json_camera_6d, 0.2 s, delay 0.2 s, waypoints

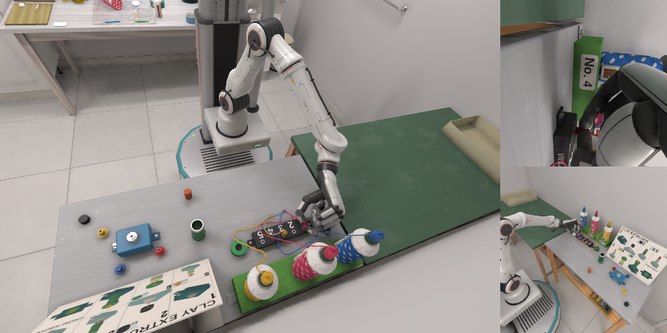R 170 198 709, -71 70 6, 59 64 -49, 0, tips 22 53 154, 27 77 157, 9 64 89, -14 61 80, -32 59 72. Base. Camera 698, 13 -57 -81
{"arm": {"position": [0.170, 0.198, 0.709], "rotation": [0.385, 0.314, 0.868, 0.585, 0.644, -0.493], "gripper": 0.000, "thumb": [0.022, 0.053, 0.154], "index": [0.027, 0.077, 0.157], "middle": [0.009, 0.064, 0.089], "ring": [-0.014, 0.061, 0.080], "little": [-0.032, 0.059, 0.072]}, "base": [0.000, 0.000, 0.000]}

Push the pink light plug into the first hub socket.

{"arm": {"position": [0.168, 0.205, 0.716], "rotation": [0.375, 0.302, 0.876, 0.584, 0.658, -0.476], "gripper": 0.000, "thumb": [0.027, 0.073, 0.145], "index": [0.030, 0.059, 0.146], "middle": [0.009, 0.064, 0.089], "ring": [-0.015, 0.062, 0.080], "little": [-0.031, 0.059, 0.073]}, "base": [0.000, 0.000, 0.000]}
